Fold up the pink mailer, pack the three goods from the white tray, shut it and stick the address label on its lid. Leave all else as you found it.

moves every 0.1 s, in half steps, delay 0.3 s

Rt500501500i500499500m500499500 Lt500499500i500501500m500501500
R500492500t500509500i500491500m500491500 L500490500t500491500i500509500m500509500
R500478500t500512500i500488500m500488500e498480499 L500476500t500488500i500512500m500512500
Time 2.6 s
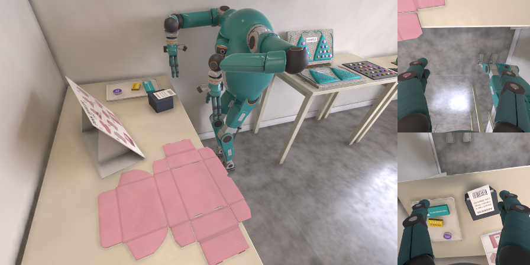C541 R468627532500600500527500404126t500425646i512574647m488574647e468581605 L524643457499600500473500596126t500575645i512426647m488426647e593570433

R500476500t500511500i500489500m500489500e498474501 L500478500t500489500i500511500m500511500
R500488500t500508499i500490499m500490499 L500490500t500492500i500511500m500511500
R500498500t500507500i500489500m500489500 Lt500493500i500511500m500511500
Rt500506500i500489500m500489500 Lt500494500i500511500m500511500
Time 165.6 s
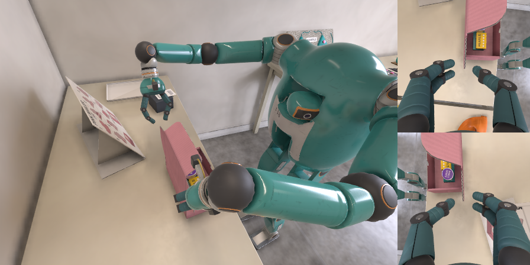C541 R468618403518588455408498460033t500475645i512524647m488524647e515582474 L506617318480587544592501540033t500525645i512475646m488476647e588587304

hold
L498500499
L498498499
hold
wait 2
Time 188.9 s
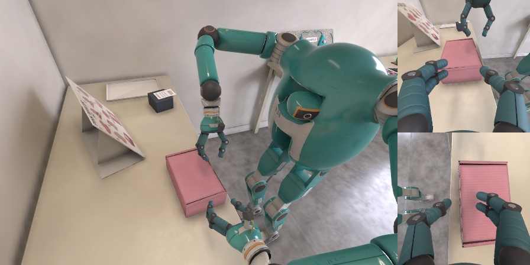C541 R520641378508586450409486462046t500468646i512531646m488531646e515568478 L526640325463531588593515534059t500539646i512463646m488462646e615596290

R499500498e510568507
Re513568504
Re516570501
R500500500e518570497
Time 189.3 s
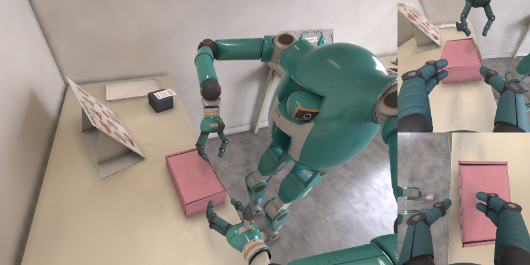C541 R520640378508586450409486462046t500468646i512531646m488531646e515583481 L526640325463531587593515534059t500539646i512463646m488462646e616596290

Re521570494
Re524570489
R498500499e530568484
Re531566480
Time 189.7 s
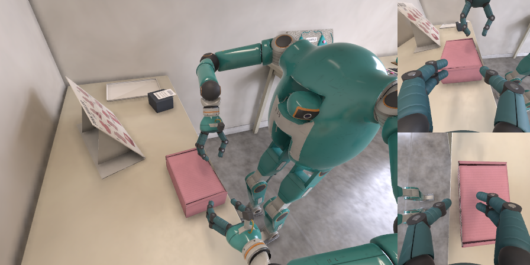C541 R520640378508586450409486461046t500468646i512531646m488531646e519598481 L526641325463531588593515534059t500539646i512463646m488462646e615597290

R500500500t500502500i500499500m500499500e534564477 Lt500498500i500501500m500502500
R492502519499502504500t500505500i500495500m500496500e525546499 L494502505498502499500t500490500i500510500m500510500
R479500542499502510500t500505500e512518535 L487500509495502503500t500488500i500512500m500512500
R465500567497502516500t500505500i500495500m500496500 L483502514494502505500t500488500i500512500m500512500
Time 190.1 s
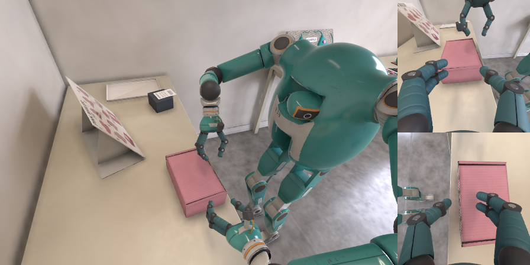C541 R520640378508586450409486461046t500468646i512531646m488531646e525612478 L526640325463531587593515534059t500539646i512463646m488462646e615596290

R458500583499502518500t500504500i500495500m500496500 L483500514494502505500t500489500i500511500m500512500
R455500593498502520500t500503500m500496500 L483500514495502503500t500493498i500504499m500504499
R452500594498504520500t500501500i500499500m500500501 L483500514495502503500t500498500i500501500m500501500
R452500594498504520500t500508498i500495499m500495499 L484502512493502504500t500496499i500502500m500502500
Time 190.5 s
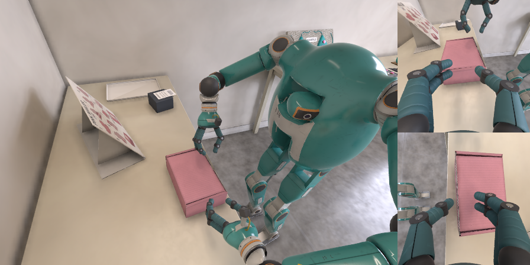C541 R516640386502586449409480463037t500473646i512527646m488528646e529618484 L524641327463532587593518533038t500528646i512473646m488473647e613596290

R452500594500502521500t500501500i500499500m500500501 L482502511493502504500t500486495i500511497m500511497
R454502595500502521500m500498500 L481500513494504505500t500499500i500503500m500503500
R456502595497504522500 L483500514494504505500t500493498i500506499m500506499
R457500598497504522500 L484500512495502503500t500506503i500497502m500497502
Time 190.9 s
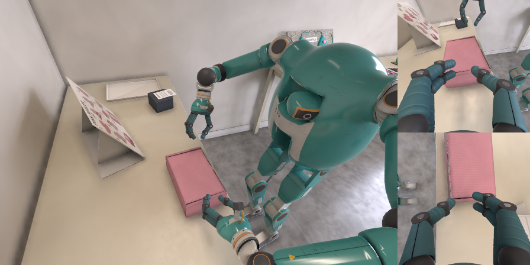C541 R505640407488584448413465465030t500477645i512523646m488525647e534616504 L520641329464535586593522530027t500522645i512477646m488477646e610596292

R462500597498504520500m500499500 L484500512495502503500
R466500598498504520500 L483500514494502505500
R467502601499504523500 L483502514494502505500
R469500601499504523500 L483500514494502505500
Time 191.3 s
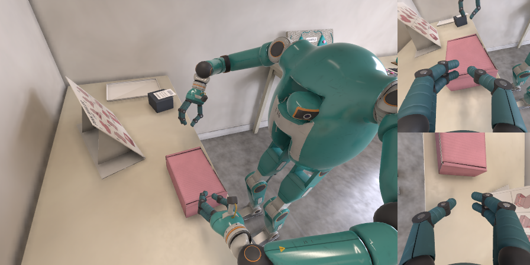C541 R495640428473580447419451467029t500477645i512522646m488523647e544611524 L516641332465538585593525527014t500515644i512484645m488484646e606596293

R473500603497504522500 L482500511493502504500t500501500
R476502606497504522500 L482500511493502502500
R480502607500504521500 L483502514495502503500
R484502606500504521500 L483502514494502505500
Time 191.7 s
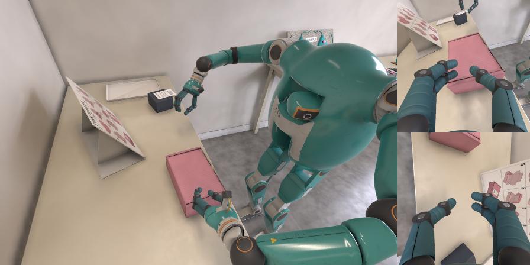C541 R487640450459574447427438470029t500477645i512522646m488523647e558604539 L512641335465541584592529524021t500520646i512481647m488481647e603595295

R486502607497504522500 L484500512494504505500
R488502607497504522500e576526513 L482500511494502505500
R491502606500504521500e572540503 L481500513495502503500
R492502606500504521500e561536498 L483500514495502503500
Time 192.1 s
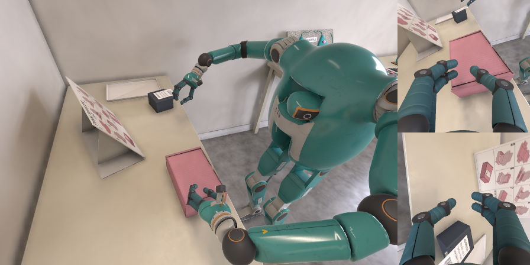C541 R483640473446566447438427472029t500477645i512522646m488523647e575599548 L508641338465544583592533521022t500520645i512481647m488481647e599595297

R492502606499504523500 L484500512493502504500
R492502606499504523500 L484500512493502504500
R492506606500502521500 L483504514495502503500
R493502592499502518500 L481500513494504505500
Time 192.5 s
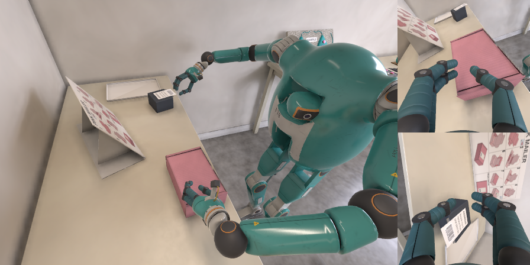C541 R480640497435555448449417475029t500477645i512522646m488523647e590606550 L505641340466546582592536518022t500520645i512481647m488481647e596594300

R494500574499502516500 L481500513494504505500
R497500545 L489500507
R499502516 L497500503
hold
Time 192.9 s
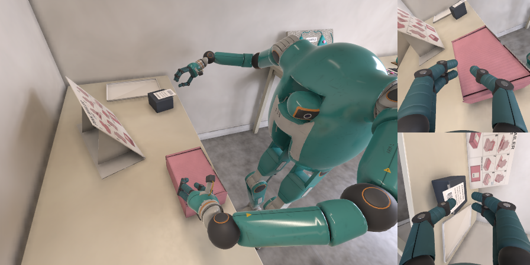C541 R479640519426544448462410477029t500477645i512522646m488523647e596616546 L501641343466549580591540514022t500520645i512481647m488481647e592593303

hold
R500500500
hold
hold
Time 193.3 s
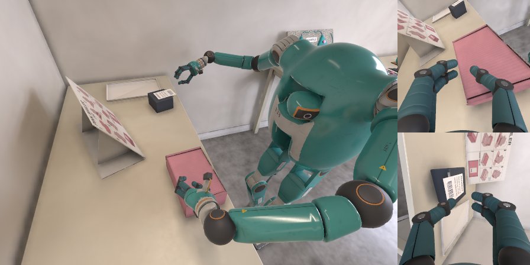C541 R478640525425541449466409477029t500477645i512522646m488523647e596618544 L499641344466550580591541513022t500520645i512481647m488481647e590593304

R500498500 L500498500
hold
hold
hold
R497516497499500504500
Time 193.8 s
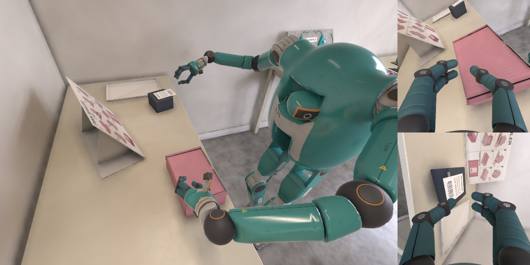C541 R478639525424541449466409477029t500477645i512522646m488523647e596618544 L499641344466550580591540513022t500520645i512481647m488481647e591593304

R495534496496502507500
R493552496495502509500
R489558495495502511500
R486552491495502509500
R481542486496500507500
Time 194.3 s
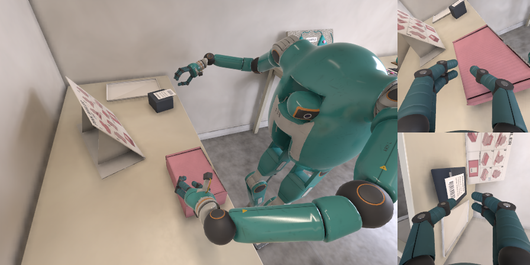C541 R478643525423538449468408479029t500477645i512522646m488523647e596622542 L499641344466550580591541513022t500520645i512481647m488481647e591593304

R478526483497500503500 L500500500
R477512485
R479506487
R484502491e487496502
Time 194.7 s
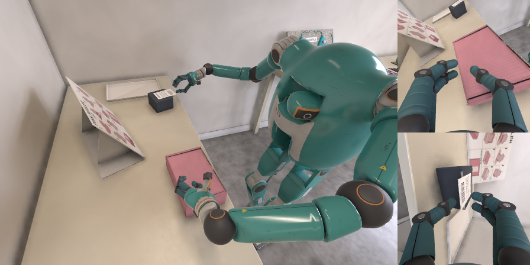C541 R475654523421531448474405483029t500477645i512522646m488523647e593631534 L499641344466550580591541513022t500520645i512481647m488481647e591593304

R491502495
hold
hold
hold
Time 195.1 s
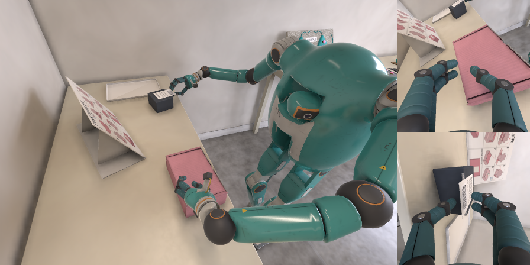C541 R470656520420530448475405483029t500477645i512522646m488523647e589632532 L499641344466550580590541513022t500520645i512481647m488481647e591593304

Rt500504500i500496500m500496500
Rt500505500m500495500
Rt500505500i500496500m500495500
Rt500505500i500496500m500495500
Rt500505500i500496500m500495500
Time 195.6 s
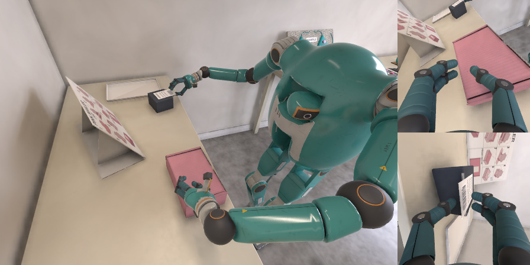C541 R470656520420531448474405483028t500477645i512522646m488522647e589632532 L499641344466550580590541513022t500520645i512481647m488481647e591593304

Rt500505500i500496500m500495500
Rt500505500i500496500m500495500
Rt500505500i500496500m500495500
Rt500505500i500496500m500495500
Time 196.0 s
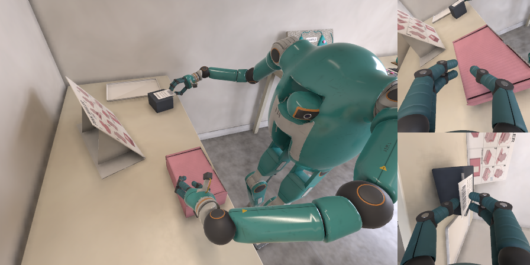C541 R470656520420531448474405483017t500483645i512517646m488517647e589632532 L499641344466550580591541513022t500520645i512481647m488481647e591593304

Rt500505500i500495500m500494500
Rt500505500i500495500m500494500
Ri500495500
Ri500495500m500499499
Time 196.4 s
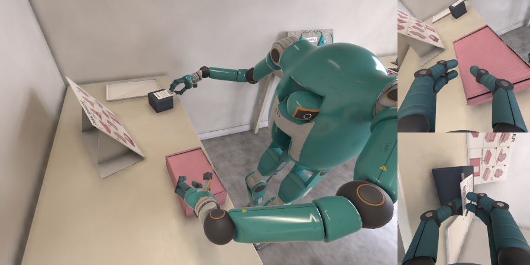C541 R470656520420531448474405483005t500490645i512512646m488510647e589632532 L499641344466550580591541513022t500520645i512481647m488481647e591593304

Rt500503498i500499499m500495498
Rt500508496i500496498m500492497
Rt500513493i500492496m500488495
Rt500514493i500491496m500488495
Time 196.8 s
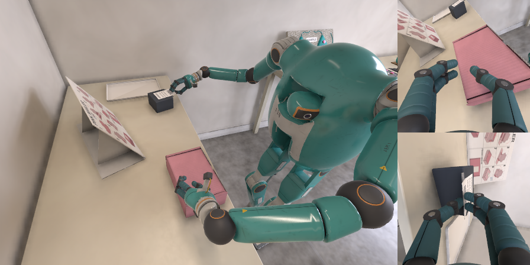C541 R470656520420531448474405483000t500492646i512508647m488508648e589632532 L499641344466550580590541513022t500520645i512481647m488481647e591593304

hold
hold
Rt500512494
hold
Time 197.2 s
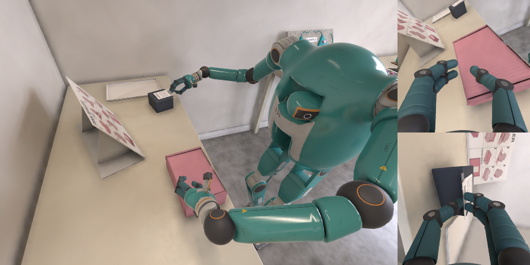C541 R470656520420531448475405483000t500493645i512507646m488507647e589632532 L499641344466550580591541513022t500520645i512481647m488481647e591593304

R502502501
hold
hold
hold
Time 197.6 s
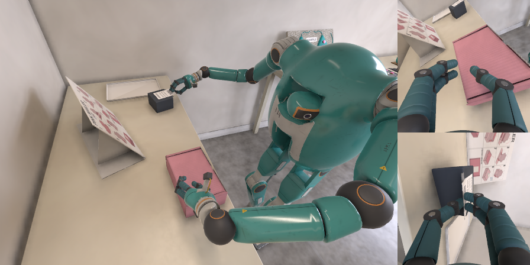C541 R470656520420531448475405483000t500494645i512507646m488507647e589632532 L499641344466550580591541513022t500520645i512481647m488481647e591593304

R501492498
R499482498501500498500
R497470497503500497500
R497460497503500497500
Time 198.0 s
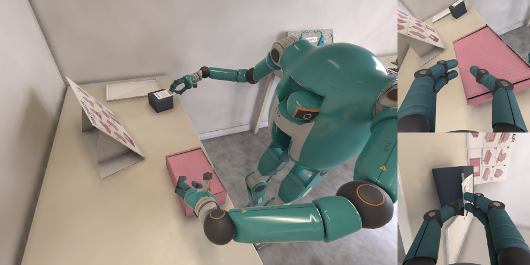C541 R470656520420531448475405483000t500494645i512507646m488507647e589632532 L499641344466550580591541513022t500520645i512481647m488481647e591593304

R499450498503500497500
R497442497503500497500
R497436495502500494500
R501434484501500496500
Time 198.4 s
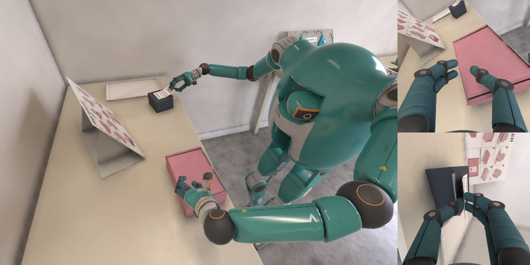C541 R469650519421533449473406482000t500494645i512507646m488507647e589629535 L499641344466550580591541513022t500520645i512481647m488481647e591593304

R506448454502500499500e508456530
R511466422501502498500e510456528
R515486402501504498500e504466520
R518500393501504498500e495482509
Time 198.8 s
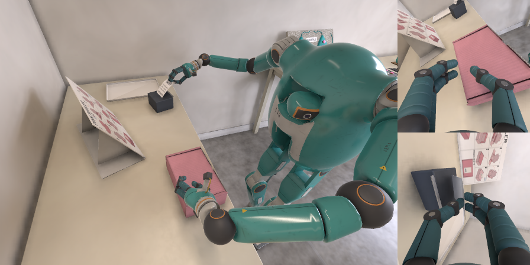C541 R469637517422536449470407480000t500494645i512507646m488507647e589620542 L499641344466550580590541513022t500520645i512481647m488481647e591593304

R519502391e490514491
R519502391498502499500e487552467
R518502393499504498500
R518500393501506498500
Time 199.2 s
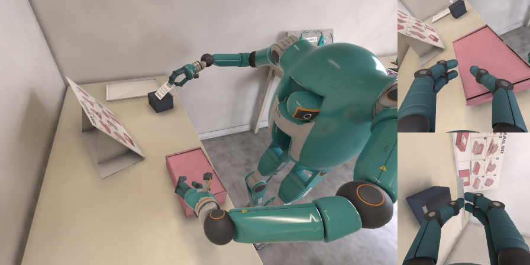C541 R472633498421538452468408479000t500494645i512507646m488507647e590613547 L499641344466550580591540513022t500520645i512481647m488481647e591593304

R520504393
R522502394500504500500
R524502394500504500500
R526502395500504500500
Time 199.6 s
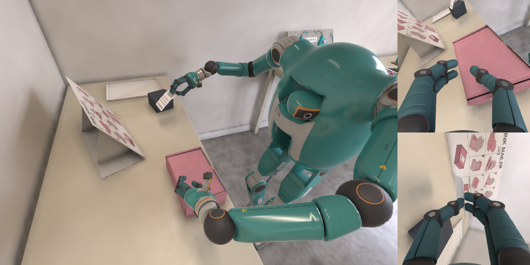C541 R476633474420538454467408481000t500494645i512507646m488507647e587627536 L499641344466550580591541513022t500520645i512481647m488481647e590593304

R528502394502504501500
R530502396502504499500
R534502397501504498500
R536502396
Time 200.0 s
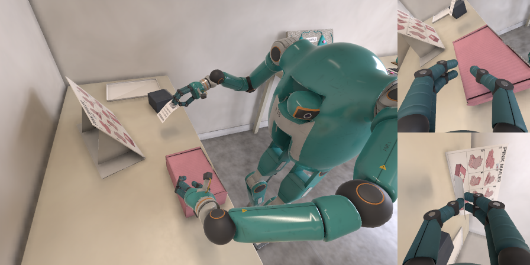C541 R481634453419538456466408482000t500494645i512507646m488507647e582642518 L499641344466550580591541513022t500520645i512481647m488481647e590593304

R536502398500504500500
R537502399501504498500
R540502397501504498500
R542504398
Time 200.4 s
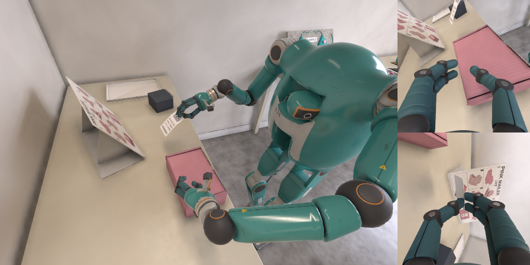C541 R489634427418539459465408482000t500494645i512507646m488507647e580651497 L499641344466550580591541513022t500520645i512481647m488481647e590593304

R542502398500504500500
R541502400
R541502400501504498500
R543504402e513490424
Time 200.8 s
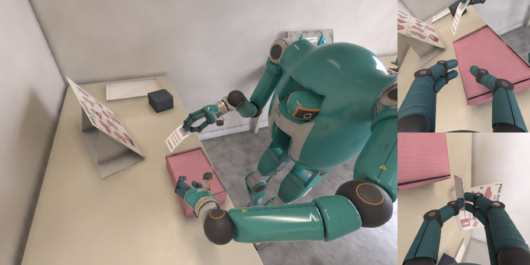C541 R498635404417539461464408483000t500494645i512507646m488507647e583655475 L499641344466550580591541513022t500520645i512481647m488481647e590593304

R537502415500502500500e486490450
R526502437500502500500e478490468
R514500467
hold
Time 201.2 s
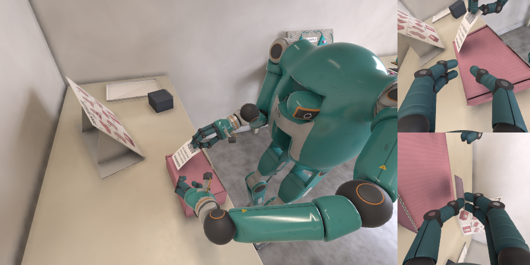C541 R507635382416540464463408484000t500494645i512507646m488507647e588654456 L499641344466550580591541513022t500520645i512481647m488481647e590593304

hold
hold
R498500499
Rt500511495i500491496m500488495
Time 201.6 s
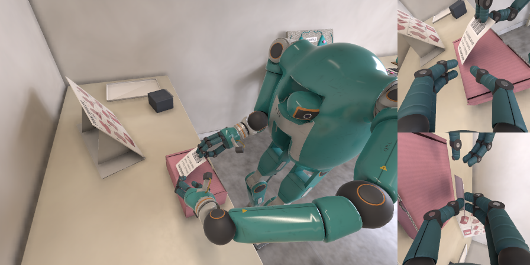C541 R511635374415540465463408484000t500494645i512507646m488507647e585652451 L499641344466550580590541513022t500520645i512481647m488481647e591593304

R503502497
R509508490
R512520489
R508530494
